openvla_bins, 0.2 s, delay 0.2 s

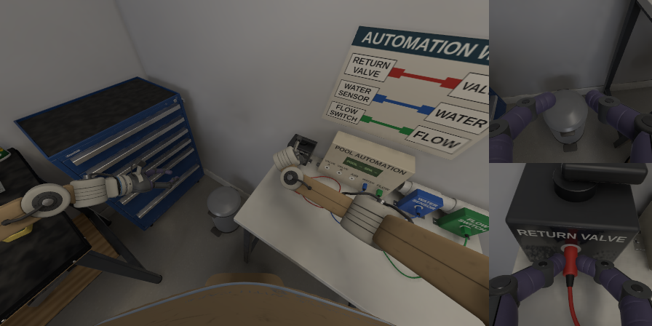R 232 -30 737, 42 -8 91, 84 41 -35, 7, tips 0 -12 145, 0 12 145. L -277 49 622, 53 -11 84, 76 49 -42, 28, tips 0 22 146, 0 -22 147. Base. Head 0 49. Camera 592, 0 -66 -75

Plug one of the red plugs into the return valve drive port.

129 128 129 128 128 128 23 128 120 130 128 139 131 128 128 128 128 128 128 57 128 128 128 128 128 128 128 128 128 128 128
